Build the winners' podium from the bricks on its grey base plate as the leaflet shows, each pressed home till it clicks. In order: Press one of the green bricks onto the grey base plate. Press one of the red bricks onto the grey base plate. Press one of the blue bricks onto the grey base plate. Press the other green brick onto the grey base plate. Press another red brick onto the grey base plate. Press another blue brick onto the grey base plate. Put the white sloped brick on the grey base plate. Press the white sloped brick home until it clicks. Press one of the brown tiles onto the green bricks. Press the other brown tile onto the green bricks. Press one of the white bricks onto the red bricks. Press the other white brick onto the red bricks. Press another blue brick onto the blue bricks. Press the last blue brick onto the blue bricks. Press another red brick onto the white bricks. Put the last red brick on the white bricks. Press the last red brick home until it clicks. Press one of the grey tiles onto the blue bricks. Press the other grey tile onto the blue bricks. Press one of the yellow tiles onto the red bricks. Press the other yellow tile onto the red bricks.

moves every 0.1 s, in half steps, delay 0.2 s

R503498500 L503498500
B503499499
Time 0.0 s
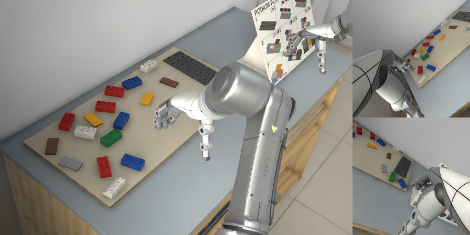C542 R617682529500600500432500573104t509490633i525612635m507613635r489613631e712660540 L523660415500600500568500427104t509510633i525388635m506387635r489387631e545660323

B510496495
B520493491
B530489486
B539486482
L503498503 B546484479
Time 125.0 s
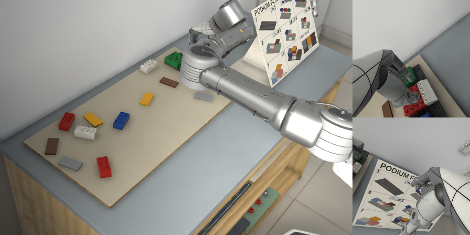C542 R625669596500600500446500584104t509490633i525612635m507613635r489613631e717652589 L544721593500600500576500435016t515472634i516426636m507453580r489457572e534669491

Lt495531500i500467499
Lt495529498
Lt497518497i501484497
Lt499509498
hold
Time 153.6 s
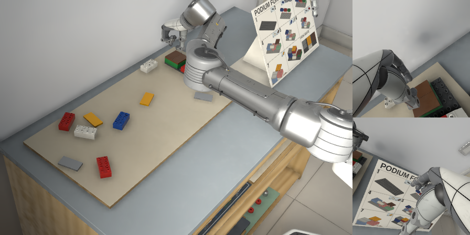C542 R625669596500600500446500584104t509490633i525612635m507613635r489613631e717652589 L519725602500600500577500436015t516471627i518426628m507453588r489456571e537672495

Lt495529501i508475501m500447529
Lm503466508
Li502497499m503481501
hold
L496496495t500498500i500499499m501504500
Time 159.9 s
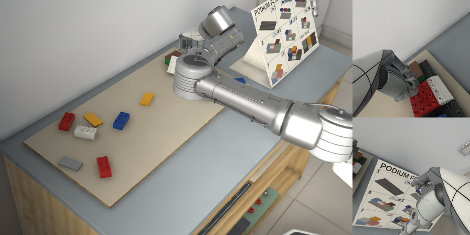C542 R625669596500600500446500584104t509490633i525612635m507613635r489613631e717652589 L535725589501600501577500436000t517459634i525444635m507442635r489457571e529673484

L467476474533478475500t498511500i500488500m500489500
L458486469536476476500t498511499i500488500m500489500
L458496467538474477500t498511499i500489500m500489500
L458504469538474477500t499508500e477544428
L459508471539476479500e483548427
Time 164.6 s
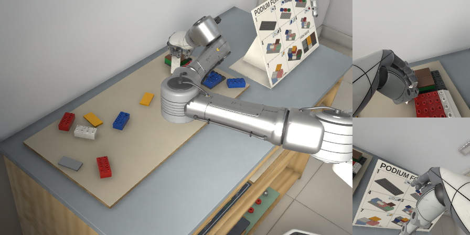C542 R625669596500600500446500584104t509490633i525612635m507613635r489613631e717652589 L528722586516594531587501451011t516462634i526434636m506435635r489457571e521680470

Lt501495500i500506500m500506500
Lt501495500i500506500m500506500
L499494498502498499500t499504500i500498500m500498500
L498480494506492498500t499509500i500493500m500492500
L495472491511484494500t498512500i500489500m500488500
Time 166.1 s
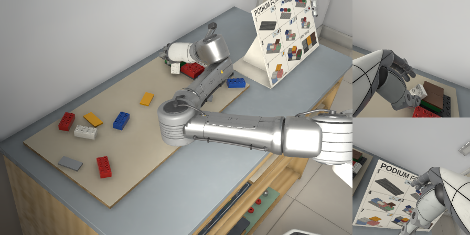C542 R625669596500600500446500584104t509490633i525612635m507613635r489613631e717652589 L522722581496571571600500505043t514479635i526419636m506420636r489457571e522696463

hold
hold
L501516497505502502500
L502530499511506502500
L500530506
L499522515
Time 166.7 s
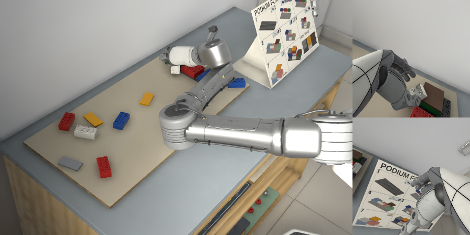C542 R625669596500600500446500584104t509490633i525612635m507613635r489613631e717652589 L522725581496568573600501505043t514479635i526419636m506420636r489457571e523700462

L502512516
L502508510
hold
hold
hold
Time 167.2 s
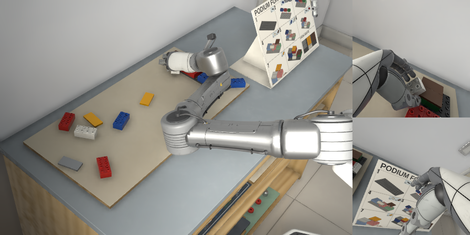C542 R625669596500600500446500584104t509490633i525612635m507613635r489613631e717652589 L521730585497567575600501503043t514479635i526419636m506420636r489457571e525703463

hold
Lt501496500i500503500m500502500
Lt501492500i500507500m500506500
hold
Lt501494500i500507500m500506500
Lt501495500i500507500m500506500
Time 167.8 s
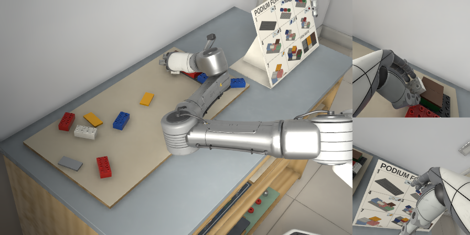C542 R625669596500600500446500584104t509490633i525612635m507613635r489613631e717652589 L521729585497566575600501503031t515472635i526425636m506425636r489457571e525703463

Lt500500499i500502499m500506499
L502498499t501493498i499504498m500502498
Lt501486496i499506498m500504498r500500497
L502494499t502480495i499508498m500505498
L501472497t502482495m500506498r500500497
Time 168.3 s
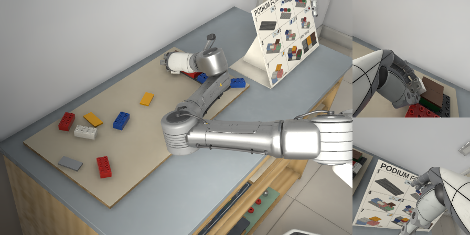C542 R625669596500600500446500584104t509490633i525612635m507613635r489613631e717652589 L522730585497566575600501503028t515472634i526428635m506427635r489456570e525703464

L502452499498502501500t501484496r500500497
L508452503485512501500t501484496i499509498m500507498r500500497
L516466509470526501500t501484496r500500497
L522478513465532503500t501484496r500499497e492432529
L527486513461532504500t501484496r500499497e498436533
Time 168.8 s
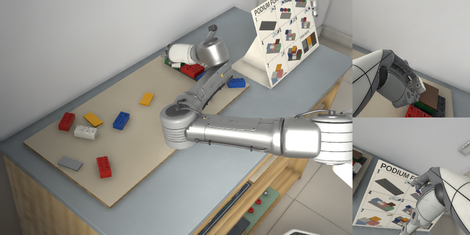C542 R625669596500600500446500584104t509490633i525612635m507613635r489613631e717652589 L523721586504574567600501494027t515470634i526428636m507427635r489456565e523695466

L528490513462532506500t501484496r500499497e506448538
L531492514463534510500t501484496e511454541
L531494514464534512500t501484496r500499498e516456547
L531500514464532513500t501484496e520464548
L529506515466532517500t501484496r500498499e525470548
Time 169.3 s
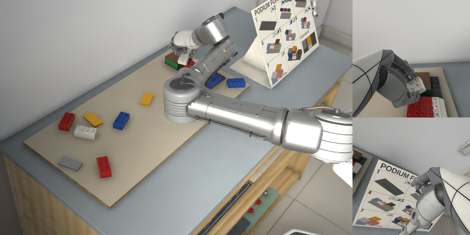C542 R625669596500600500446500584104t509490633i525612635m507613635r489613631e717652589 L531720589513593534593501463027t515470634i526428636m507427635r489455561e524680475

L527512513467532519500t501484496e527474550
L521522509469532520500t501484496e527480548
L513524506473528519500t501484496m499507497
L505514502485516512500t501484496
Lt501484496
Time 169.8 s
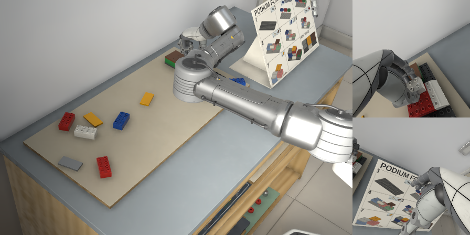C542 R625669596500600500446500584104t509490633i525612635m507613635r489613631e717652589 L537725591501600502578500437027t515470634i526428636m507427635r489453560e530674487

Lt502484496
Lt501484496
Lt501484496
L499506496506500500500t501484496
L498514494511498500500t501484496
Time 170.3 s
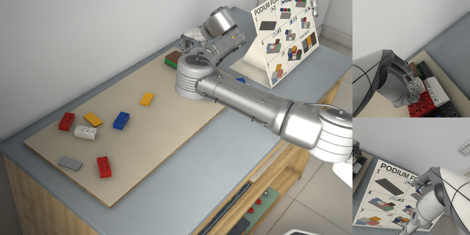C542 R625669596500600500446500584104t509490633i525612635m507613635r489613631e717652589 L537726591499600501577501436027t515471634i526428636m506428635r489453560e531674487

L499512492t501484496
L503504492503500501500t501484496
L505498496t501484496
L506498500t501484496
L503498503t501484496
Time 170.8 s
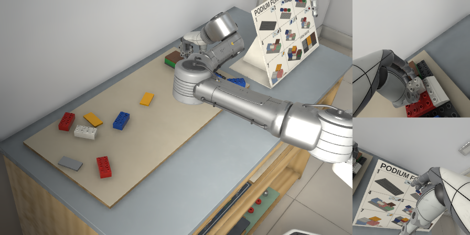C542 R625669596500600500446500584104t509490633i525612635m507613635r489613631e717652589 L537728590499600505577505436027t515471634i526428636m506427635r489453560e529676485

L499498503t501484496
L496498500t501484496m500506498
L497500497t501484496
Lt501483495
L500502496t501483495
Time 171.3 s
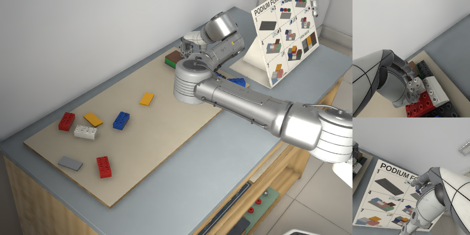C542 R625669596500600500446500584104t509490633i525612635m507613635r489613631e717652589 L537729591499600505577504436027t515471634i526428636m506428635r489453560e530676485

L501504497t501483495
L501506497t501484496
Lt501484496
Lt501484496
Lt501484496
Lt501484496
Lt501480494i498510497m500508497
L501514497t503470489i498516495m500513495r500501501
L501522497t503467487i498517494m500515494
L500530496t503467487m499514495
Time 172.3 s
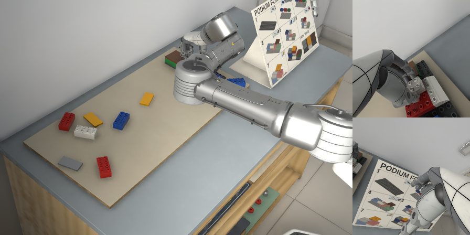C542 R625669596500600500446500584104t509490633i525612635m507613635r489613631e717652589 L537729591499600506577505436026t515470634i526428635m507428634r489453560e530677485

L500536496t503467487r499499499
L499538496t503467488i497517495m499515495
Lt503468488
Lt503468488
Lt503468488
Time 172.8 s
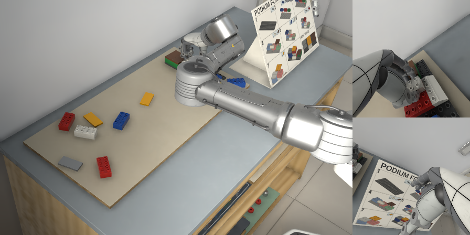C542 R625669595500600500446500584104t509490633i525612635m507613635r489613631e717652589 L537730591498600506577505436025t515469633i526428635m507428634r488453560e530678485

L499534496t502475492i498513496m499512496
L499516496t501491498i499505499m500504499
L499500496t500501500i500499500m500500501
L499496496m500499500
L500494496i500499500
L502480495t500499500i500499500m500499500e500488500
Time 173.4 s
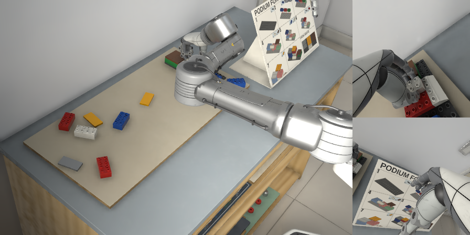C542 R624670596500600500446500584104t509490633i525612635m507613635r489613631e717653589 L537730591499600505577504436029t515472634i525427635m507427635r488453560e530678485

L501466497t500501500i500497500m500497500e501480502
L501458497t499507500i500493500m500493500r500502503e501480502
L501462497i500494500r500501505e501482504
L501478497m500496500r501501506e503486507
Lr501501506e503498503
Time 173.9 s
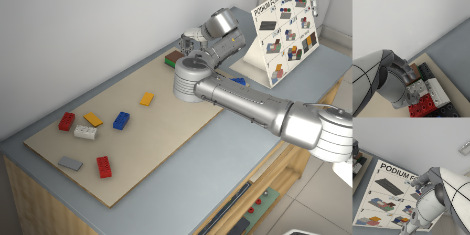C542 R625669596500600500446500584104t509490633i525612635m507613635r489613631e717652589 L537722591499600506577504436041t514477634i525420635m507420635r488454563e529673485

L499496498r500501505
Lr500502504
Re494512500 L501496497r500501503
L501480497
L501464497
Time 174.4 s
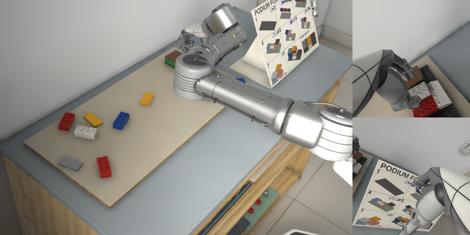C542 R625669596500600500446500584104t509490633i525612635m507613635r489613631e717652589 L537721591499600505577504436044t514479634i525419635m507419635r489456570e529673485

L501470497
L501490497
hold
hold
Li500499500m500500501
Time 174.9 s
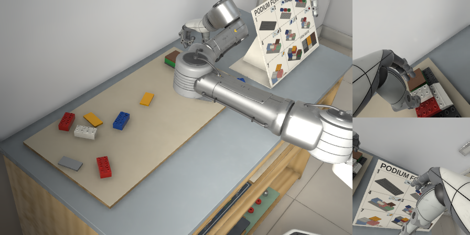C542 R625669596500600500446500584104t509490633i525612635m507613635r489613631e717653589 L537716591499600505577504436044t514479634i525419635m507419635r489456571e529671485

Lt501490501i501488500m500495502r500501502
Lt506465497i502465496m500475504r500501517
Lt511441486i503442482m499451498r497473551
Lt514430469i502446475m498435483r493417550
Li501463475m498449478r493394518
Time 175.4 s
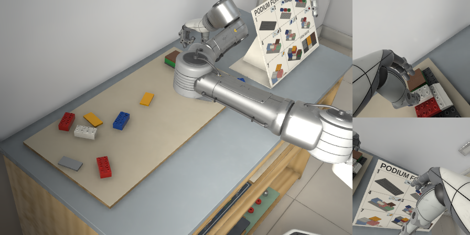C542 R625669596500600500446500584104t509490633i525612635m507613635r489613631e717653589 L537716591499600505577504436043t517458634i527395634m507403639r489458582e529671485

Lt506475482i500484486r495419487
Lt501494495i500495495m499489490
Lt500501500i497507507m499501501r499490492
Lt498512499i490539527m499546519r501519512
Lt496530492i489573530m500596503r504576514
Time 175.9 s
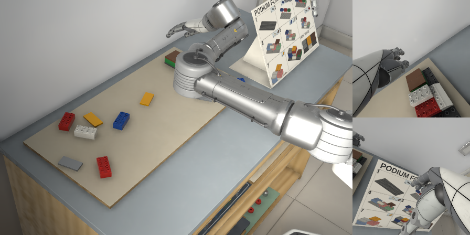C542 R625669596500600500446500584104t509490633i525612635m507613635r489613631e717653589 L537716591499600505577504436039t529400606i529348607m505341616r481350611e529671485

Lt494546484i493583518m502600463r508604478
Lt495542484i500562502m503562450r507580449
Lt498522487i502532497r504532449
Lt499508497i501510498m501502491
Lt500504498i500506498m500501494r500500492
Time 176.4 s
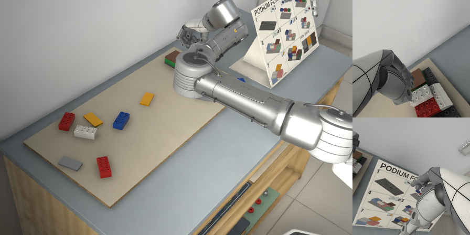C542 R625669596500600500446500584104t509490633i525612635m507613635r489613631e717653589 L537716591499600505577504436000t523446590i518440637m506452590r489456586e529671485

L499500496t500502499i500504499m500500494
L491512488497500499500t500502499
L481524479495500498500
L476530475493500498500t500500499
L476528477494500500500
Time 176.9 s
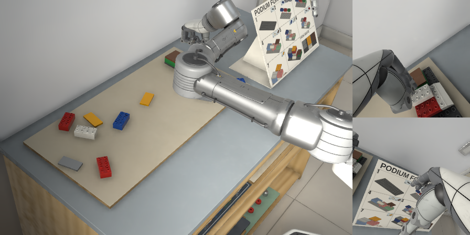C542 R625669596500600500446500584104t509490633i525612635m507613635r489613631e717653589 L536718589499600504577503436000t522452587i519449634m507453580r489457572e528672484

L485520484496500500500
L497516493
L501516497
L502518499
L501524497
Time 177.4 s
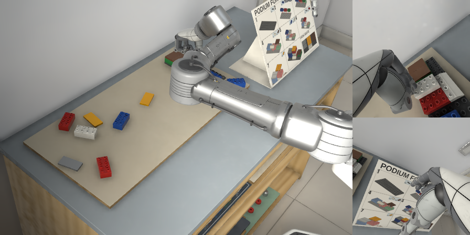C542 R625669596500600500446500584104t509490633i525612635m507613635r489613631e717653589 L532725586500600500577500436000t523452586i519449634m507453580r489457571e527674482

L501530497
L501522497
hold
hold
Li499495502
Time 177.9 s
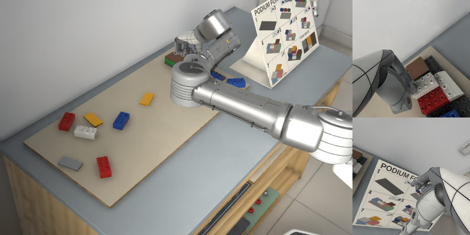C542 R625669596500600500446500584104t509490633i525612635m507613635r489613631e717653589 L531727585500600501577501436000t523452587i519452633m507453580r489457571e527676482

L502508499
L504484499i499493502e502484506
L504472499
L501470497i499494502
L502482495i500502500
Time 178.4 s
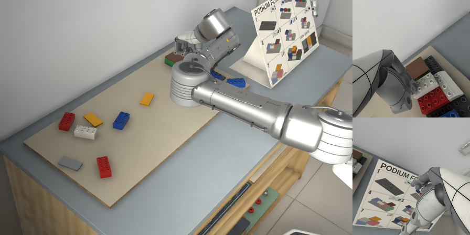C542 R624670596500600500446500584104t509490633i525612635m507613635r489613631e717653589 L532725586500600500577500436000t523452586i519448635m507453580r489457571e527673482

hold
hold
L500498500
hold
L501486497
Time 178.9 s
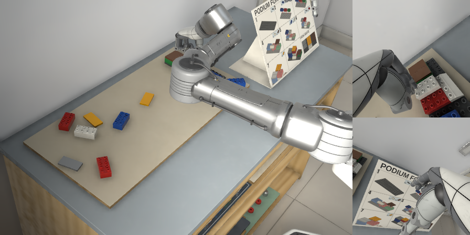C542 R625669596500600500446500584104t509490633i525612635m507613635r489613631e717653589 L532722586500600500577500436000t523452586i519448635m507453580r489457571e527672482

L501468497
L501466497
L501482497
hold
hold
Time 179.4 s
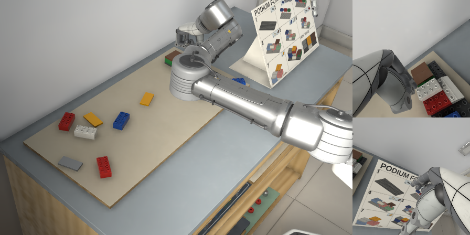C542 R625669596500600500446500584104t509490633i525612635m507613635r489613631e717653589 L532717585500600500577500436000t523452586i519448635m507453580r489457571e527670482

hold
hold
Lt499500509i499491503
Lt496507530i497471505
Lt491531545i498453502
Lt488555536i499454498
